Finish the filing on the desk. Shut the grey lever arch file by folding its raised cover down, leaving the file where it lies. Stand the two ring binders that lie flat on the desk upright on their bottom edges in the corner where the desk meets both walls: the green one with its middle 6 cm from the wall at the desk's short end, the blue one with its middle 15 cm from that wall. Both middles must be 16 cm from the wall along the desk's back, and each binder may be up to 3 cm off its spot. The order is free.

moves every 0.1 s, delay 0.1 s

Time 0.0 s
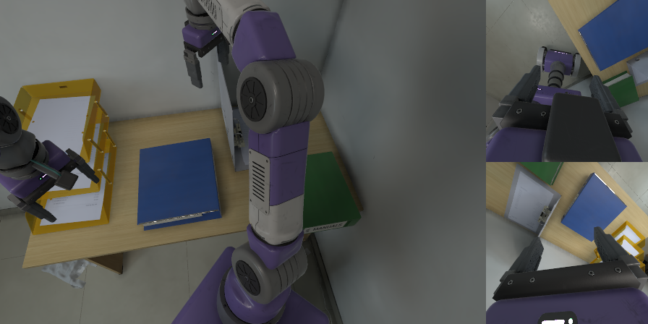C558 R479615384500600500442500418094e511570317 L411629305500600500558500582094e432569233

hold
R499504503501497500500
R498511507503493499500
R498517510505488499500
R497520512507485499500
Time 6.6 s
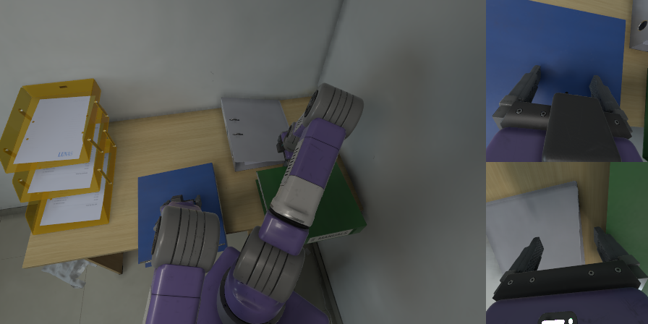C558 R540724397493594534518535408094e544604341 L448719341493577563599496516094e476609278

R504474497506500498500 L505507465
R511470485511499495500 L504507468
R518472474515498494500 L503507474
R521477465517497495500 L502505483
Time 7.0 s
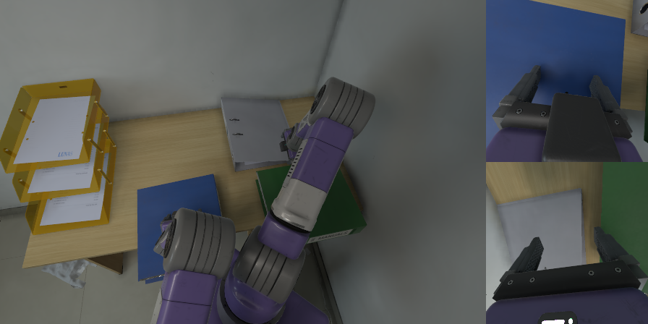C558 R543714393498589545521544413094e544596335 L450719329493577563599496516094e482607276

R522481459516496496500 L500501491
R521484456515495498500 L499492495
R520487455514494499500 L497479497e498479490
R519490453513494501500e518498480 L491466496502500500500
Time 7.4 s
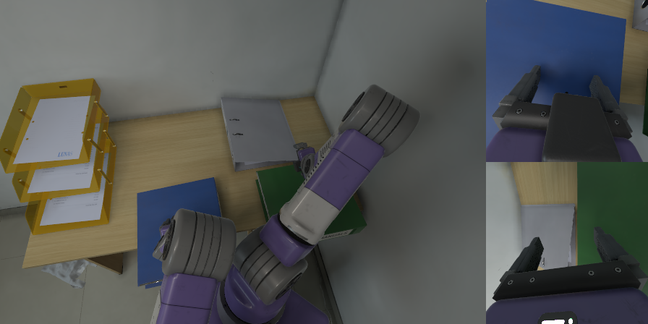C558 R552705375499576565529562427094e555588321 L450717325493579561598496517094e482604274

R518491452512494503500e512502488 L483460493505500501500
R515492451510493504500e513506492 L476458490506500501500
R514494450509493505500e517511493 L475458489506500501500
R514496449509493506500e521518495 L474458489506500501500
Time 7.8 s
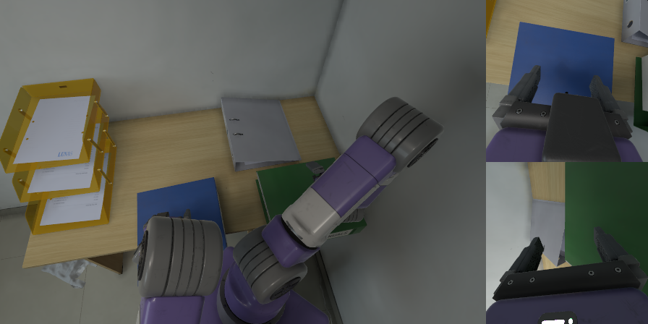C558 R560701354489564576532574442094e561588314 L442700322492574567599496516094e478591268

R513497448508492506500e523524496 L474458489507500501500
R510499448507492508500e525531498 L474459489507500501500
R507502448507492509500e527540498 L476463489506499501500
R504508448507491511500e529550497 L482472492504499501500
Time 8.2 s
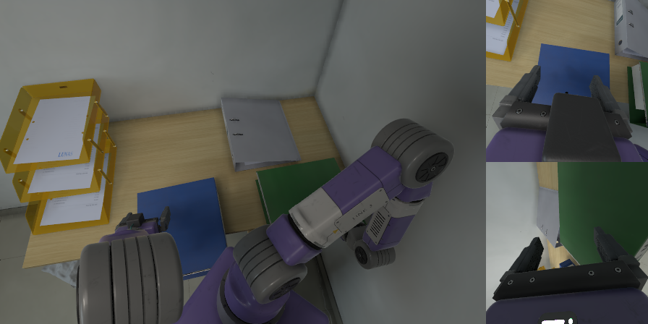C558 R565700331474553581529584454094e571598312 L431682317491567574599496516094e469578258

R500515450507491512500e531555487 L489481495503500501500
R494525458507491513500e530559478 L494491498
R489533467508491514500e525563475
R487538480511492513500e517567479
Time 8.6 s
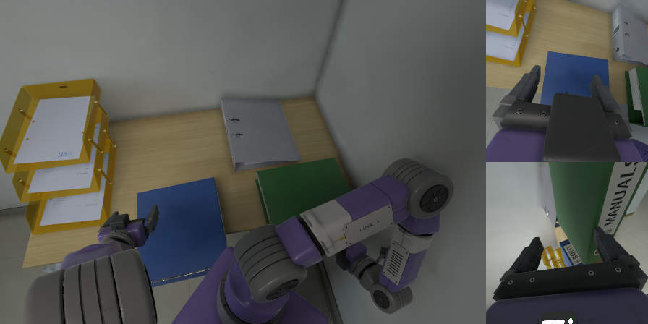C558 R563708311455537581518593467094e584621307 L426675315490564576599496516094e465572251

R487541490513493511500e509568480
R489538497513493509500
R493533500513494508500
R496524501510496505500 L500500500
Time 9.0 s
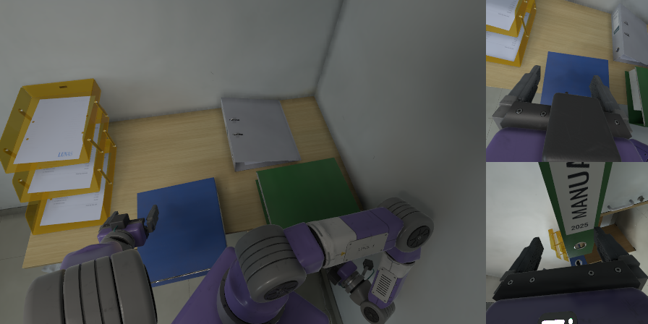C558 R558724307441513580505599487094e588649298 L426675315490564576599496516094e465572251

R498514500506498503500
hold
R500502500501500500500
hold
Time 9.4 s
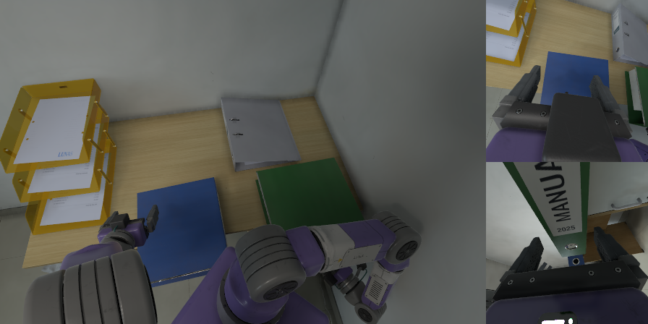C558 R557730307439504579500600496094e587661294 L426675315490564576599496516094e465572251

hold
R499500507499504500500
R496500514500508500500
R494501521500512499500
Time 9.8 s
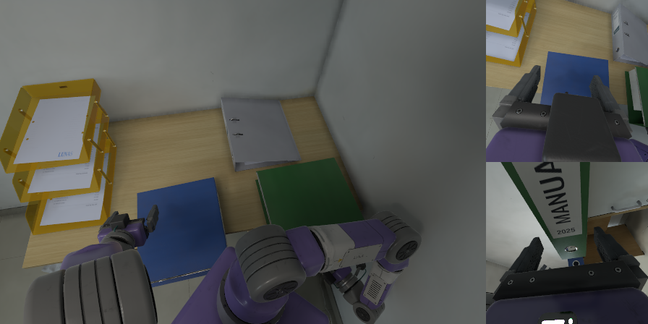C558 R557730309442504581500600496094e587661294 L426675315490564576599496516094e465572251

R493502526500515499500
R492501529500516499500
R492501528500516499500
R493501527500515500500
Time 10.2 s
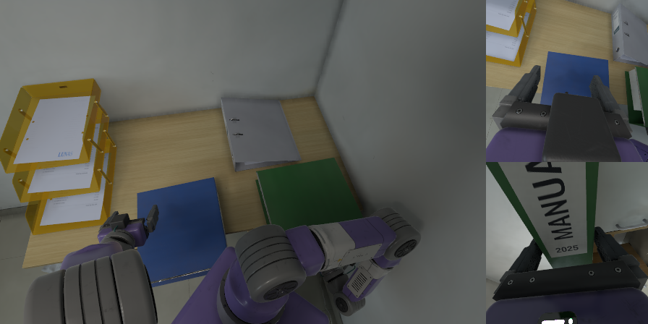C558 R554730320461504592501600496094e587660295 L426675315490564576599496516094e465572251

R493501524500514500500
R494501518500511499500
R496501512500507499500
R499500506500503500500
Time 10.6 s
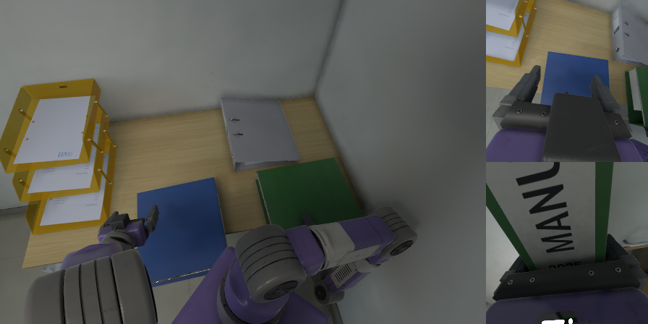C558 R551731329479504598501600496094e586661297 L426675315490564576599496516094e465572251

hold
R500500500
R500500499500500500460
R500500499500500500460
R500500500500500500460
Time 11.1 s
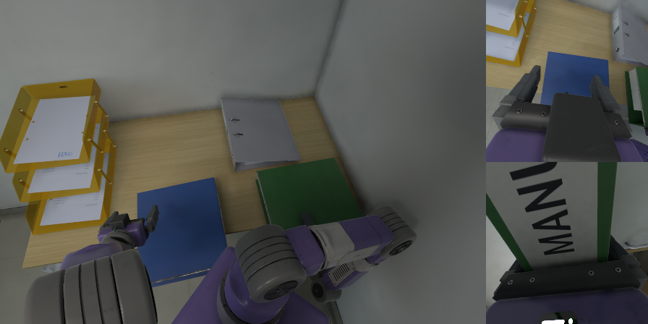C558 R551731330481504598501600496094e586661297 L426675315490564576599496516094e465572251

R500500500500500500460
R500499500500500500490
R500500500500500500490
R500500500500500500490
hold
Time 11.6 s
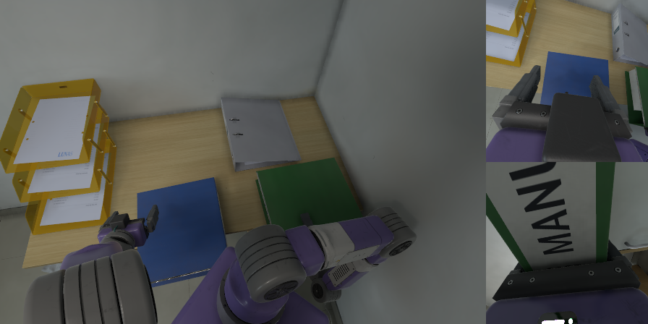C558 R551731330481504598501600496082e586662297 L426675315490564576599496516094e465572251

hold
hold
hold
hold
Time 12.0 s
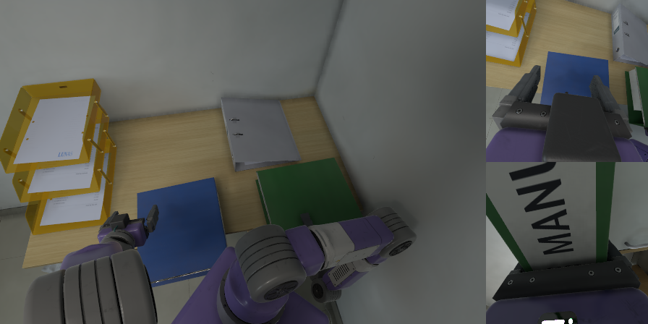C558 R551731330481504598501600496082e586662297 L426675315490564576599496516094e465572251

hold
hold
hold
R499490503500500498500
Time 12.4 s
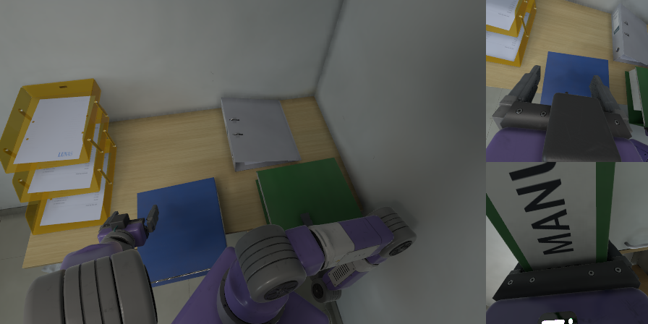C558 R551731330481504598501600496082e586662297 L426675315490564576599496516094e465572251

R500479506501500495500
R503467509504499489500
R507457511508499484500
R510452513510499482500
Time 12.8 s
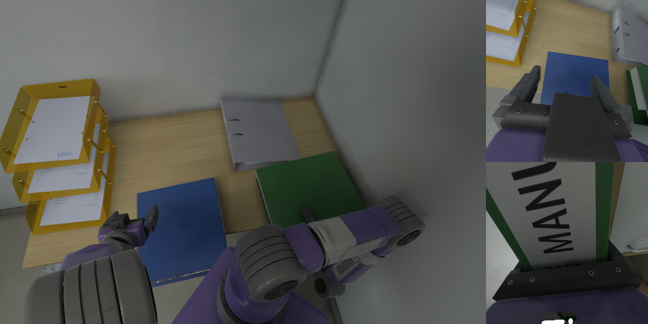C558 R552722332481509598512599494082e587653300 L426675315490564576599496516094e465572250

R512452515509498482500
R514454519509499482500
R513456523509500483500
R512458527509499483500
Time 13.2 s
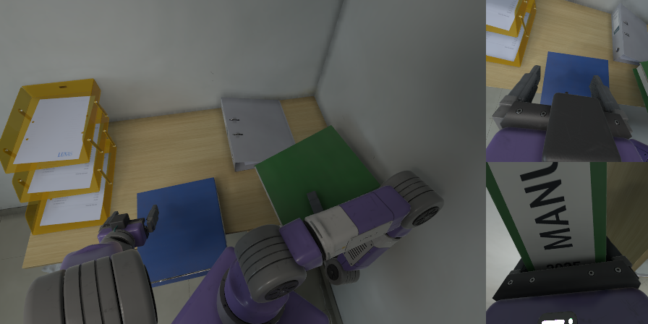C558 R557703340481507598539592501082e586632305 L426675315490564576599496516094e465572250

R512461531509499483500
R512465534509500483500e486469509
R512469536508501482500
R512472538508501482500e480479518
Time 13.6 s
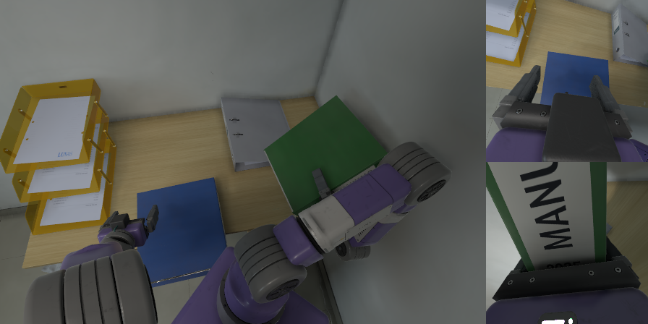C558 R563688354482505598562579507082e580614310 L426675315490564576599496516094e465572250

R512476540508501482500e480485519
R513480542508500482500
R515484542507501482500
R516489542507501482500
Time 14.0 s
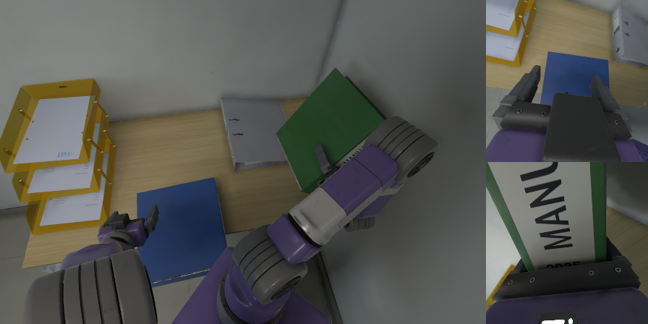C558 R568680371484505599581558510082e570603317 L426675315490564576599496516094e465572250

R517494542507501482500
R518498542507501482500
R519501540507502483500
R519504538507501483500
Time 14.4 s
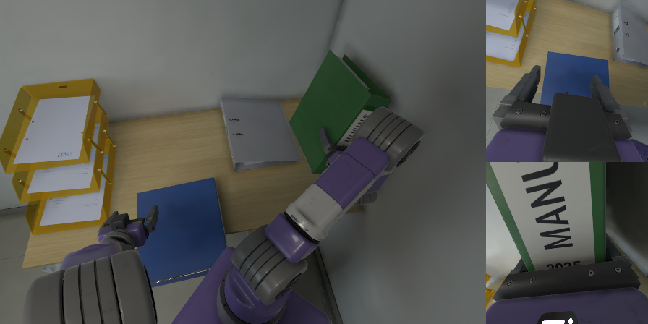C558 R575679390487505599594533511082e566603322 L426675315490564576599496516094e465572250

R519505535507501482500e504524510
R518505533506501482500e504523509
R517502531507502484500
R509509526506501490500
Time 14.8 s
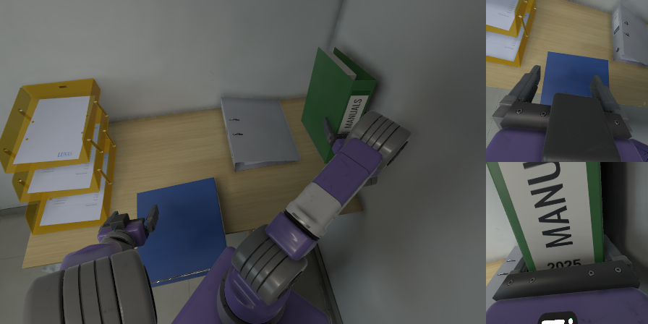C558 R583683405488504599599506512082e566611327 L426675315490564576599496516094e465572250

R503518522
R500523521504500500500
R499524521
R499524520
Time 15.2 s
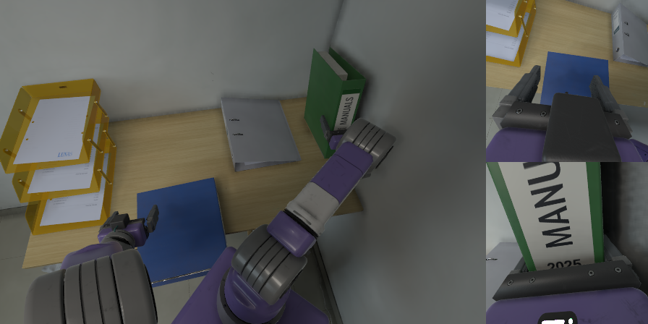C558 R583692415488504599599500512082e565621332 L426675315490564576599496516094e465572250

R498527520
R498532521
R497533522
R497525521
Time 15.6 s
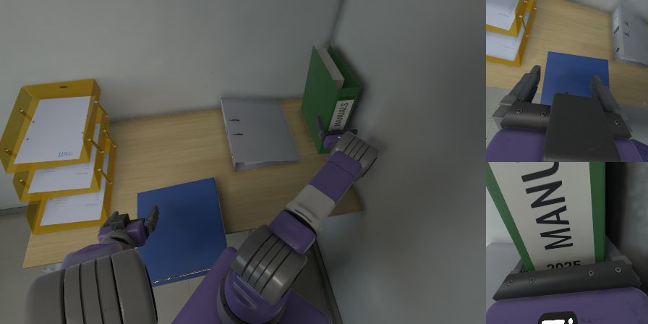C558 R583702425488498599599500512083e565638336 L426675315490564576599496516094e465572251

R498517518
R498512516
R499508513
R499506508
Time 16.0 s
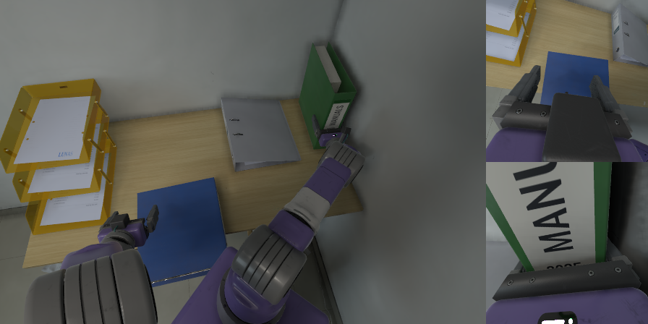C558 R582709432489498599599500511083e562649338 L426675315490564576599496516094e465572251

hold
hold
R500501500
R500501500498500500510
R500501500498500500508
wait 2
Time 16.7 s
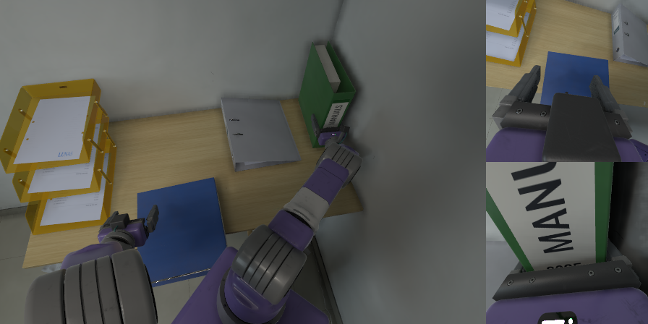C558 R582709433489499599599500511082e561651338 L426675315490564576599496516094e465572251

hold
R500501500499500500500
R500500498
R502500486e508491495
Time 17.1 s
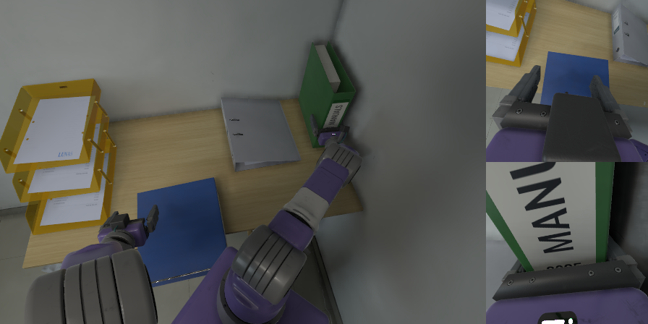C558 R582710433489500599599500511090e561651338 L426675315490564576599496516094e465572251

R504500473
R505500462
R504500458499499500504
R499501459497497502500
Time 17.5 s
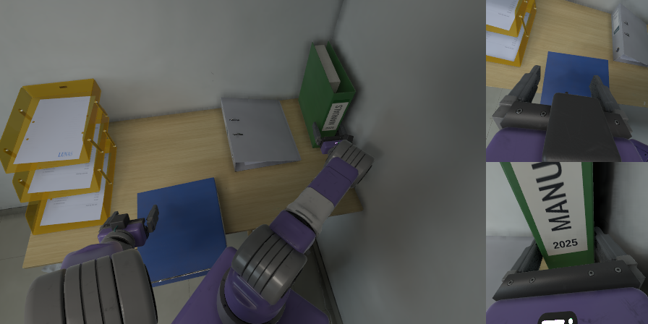C558 R583710421489500599599500511090e565645335 L426675315490564576599496516094e465572251

R491502463494495505500
R479504465491492508500
R468505466489489510500e503478496
R462505466488488510500
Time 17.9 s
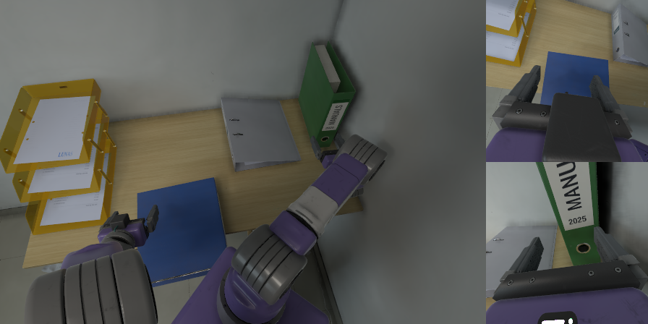C558 R577711404480509597598511519094e568636333 L426675315490564576599496516094e465573251

R461505465488489510500
R461505465488488510500
R461504464487488511500
R462504464487488511500
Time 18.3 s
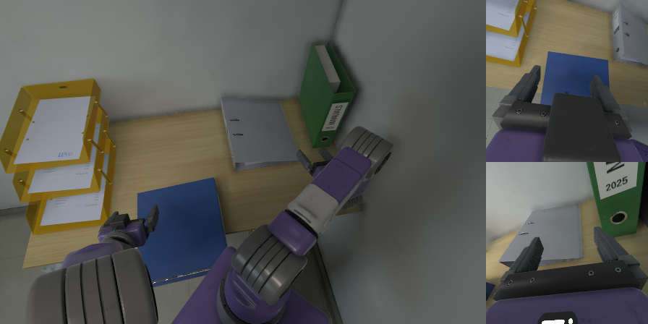C558 R561713389462522590590529531094e568628332 L426675315490564576599496516094e465573251

R463504464488488510500
R464504464488488510500e498493500
R465503464487489510500e499494499
R466502463487489510500
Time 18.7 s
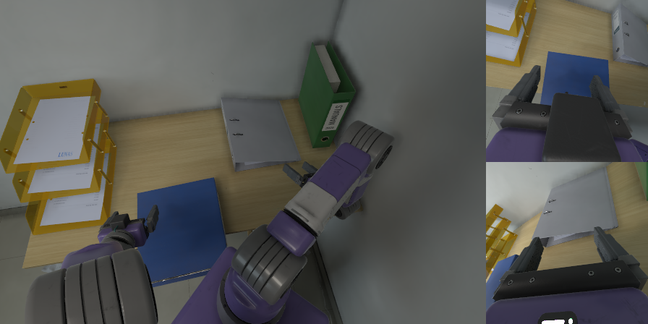C558 R545714374444530577578549538094e566623333 L426675315490564576599496516094e465572251

R466502463487488510500
R467502463487488511500
R469502463487488510500
R470502463488488510500
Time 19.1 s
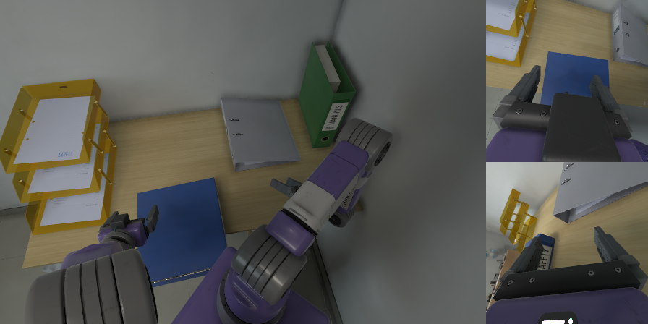C558 R530715357427533560563568538094e565622333 L426675315490564576599496516094e465573251

R471501463488489510500
R471501463487489510500
R471501462487489510500
R471502463487489510500
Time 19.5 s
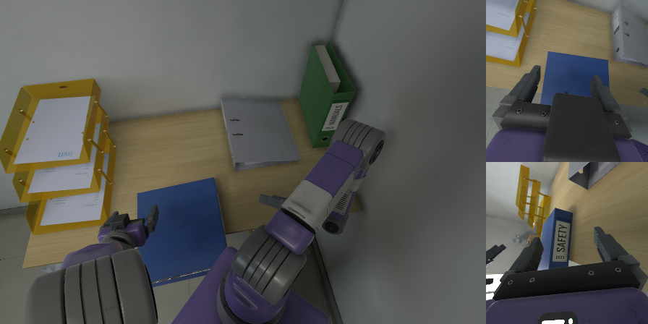C558 R518715341414531541546583533094e563624336 L426675315490564576599496516094e465573251

R472503464488489510500
R472504465488489510500
R472506466487489510500
R472510469487489510500
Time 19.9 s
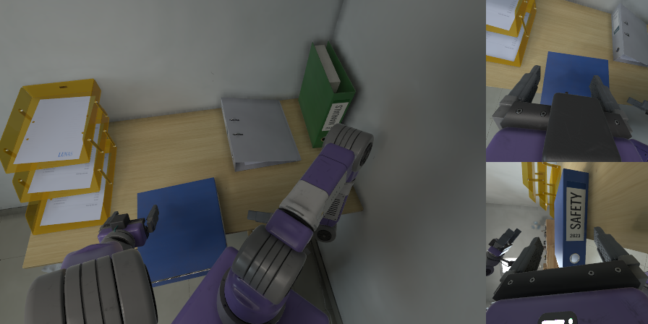C558 R505717326405523522527594523094e561632339 L426675315490564576599496516094e465573251

R471514472488489510500
R472520479488490510500
R475524486489491509500
R481522493491493507500
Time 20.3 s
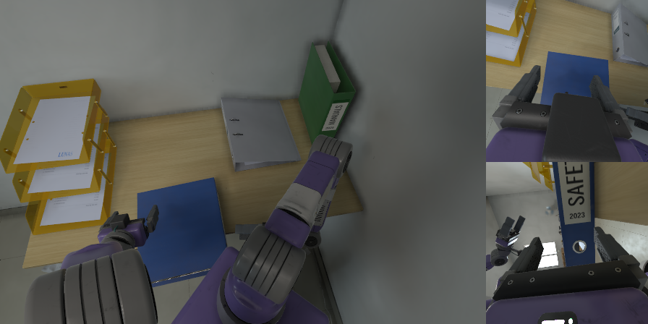C558 R493724315401510503510599507094e555647342 L426675315490564576599496516094e465572251

R488516498494495504500
R495509500498497502500
hold
hold
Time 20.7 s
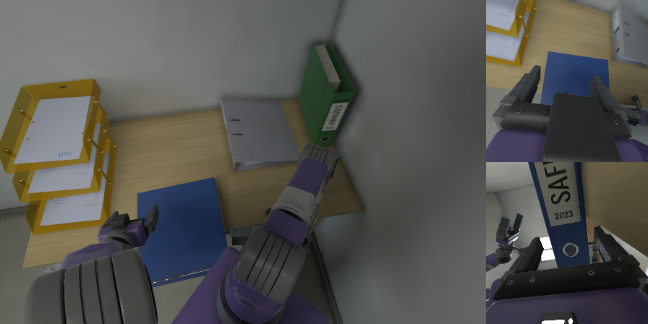C558 R488730314400504496504600501094e550658343 L426675315490564576599496516094e465572251

hold
R489500500
R477501499
R469501499
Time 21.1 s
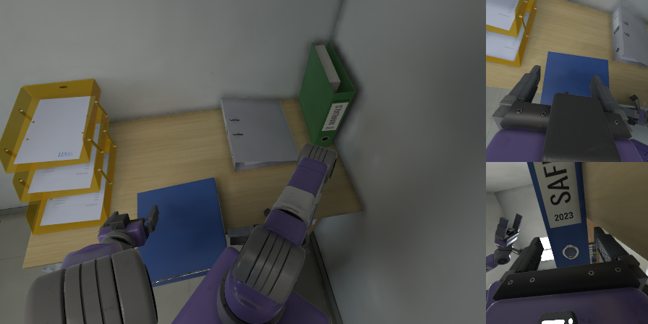C558 R485730314400504496504600501094e549658344 L426675315490564576599496516094e465573251

R467501499
R467501499
R468501499
R472501499
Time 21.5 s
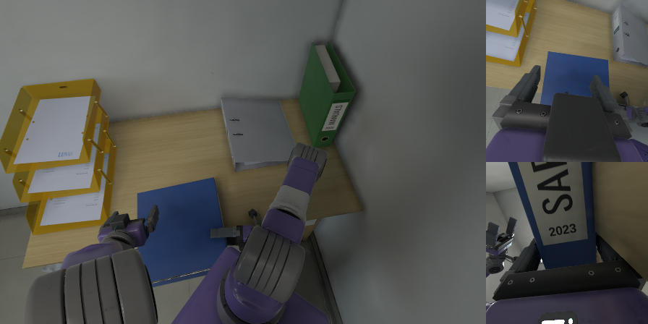C558 R471731313400504496504600501094e543661346 L426675315490564576599496516094e465573251

R479501499
R489500500500501500500
hold
R500500500
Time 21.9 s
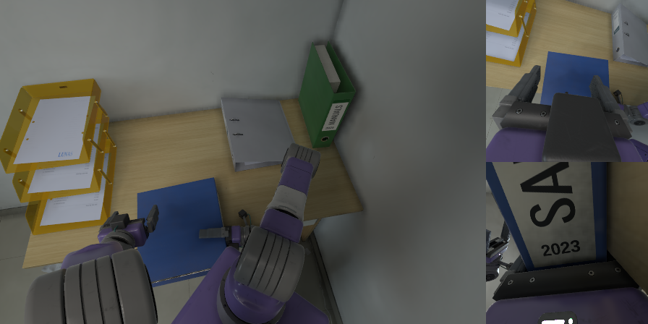C558 R464731313400504497504600501094e539663347 L426675315490564576599496516094e465573251

R500500500500500500460
R500500500500500500460
R500500500500500500460
hold
R500500500500500500460
R500500500500500500490
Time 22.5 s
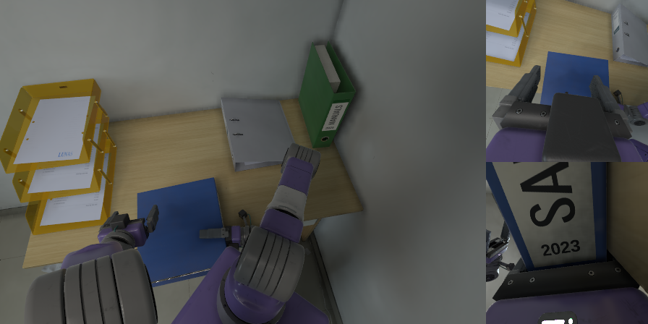C558 R464731313400504497504600501082e539663347 L426675315490564576599496516094e465573251

R500499500500500500490
R500499500500500500490
hold
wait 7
R501486503501500499500
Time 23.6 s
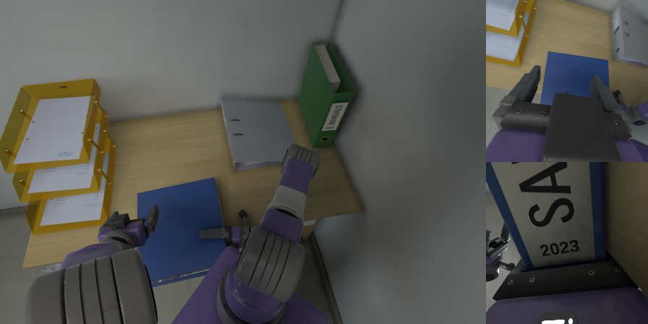C558 R464731313400504497504600501082e539663347 L426675315490564576599496516094e465572251

R504473507502501497500
R512463518505504496500
R521459528510506495500
R529460531512506494500
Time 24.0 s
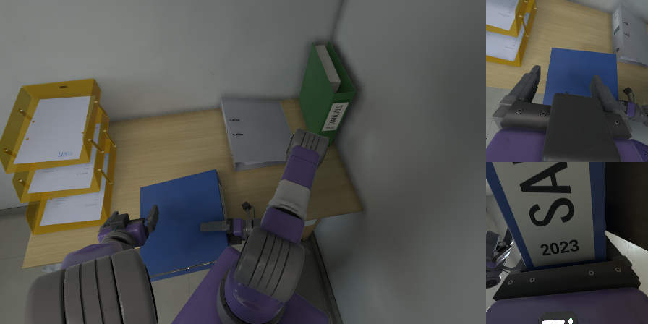C558 R468721318401515501515599504082e542650349 L427675315490564576599496516094e465572251

R533461530512505494500
R535463530512506493500
R536465530513507492500
R538467529513508493500
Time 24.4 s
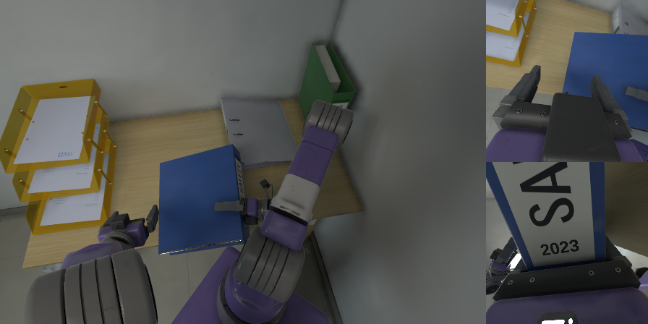C558 R482706331406531513533593518082e547620345 L426675315490564576599496516094e465573251

R538466528513508493500
R538466529514509493500
R538465528515510493500
R539465528515510493500
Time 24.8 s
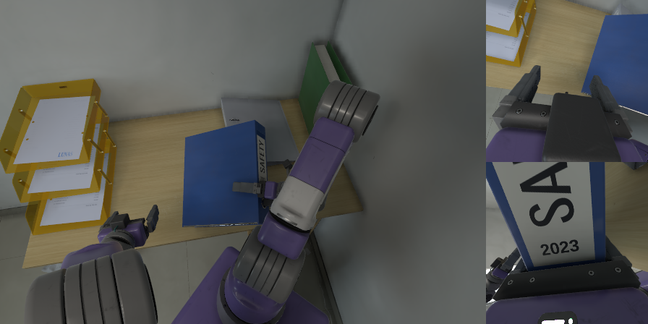C558 R499692344415542532550582528082e547596333 L426675315490564576599496516094e465572251

R539465527515511494500
R538466526515511494500
R537467525514512494500
R536469525514512494500
